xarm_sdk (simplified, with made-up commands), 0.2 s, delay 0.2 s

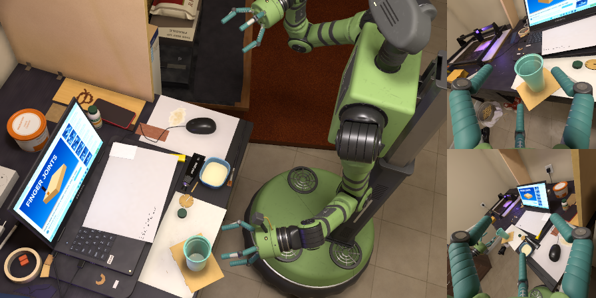R 457 -21 387, 55 81 -22, 83 -56 -1, 102. L 311 495 145, 88 37 -31, 41 -91 9, 102. Camera 275 933 1379, 9 -51 -86, -95 -29 7
right.set_servo_cartesian([457.0, -21.0, 387.5, -176.4, -77.4, 52.1])
right.set_gripper_position(850)
left.set_servo_cartesian([311.3, 494.5, 145.1, 164.3, -71.3, 39.3])
left.set_gripper_position(848)

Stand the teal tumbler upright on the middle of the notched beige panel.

right.set_servo_cartesian([457.3, -20.8, 387.3, -176.4, -77.3, 52.1])
left.set_servo_cartesian([308.8, 493.4, 151.5, 164.2, -71.5, 39.2])
left.set_gripper_position(850)
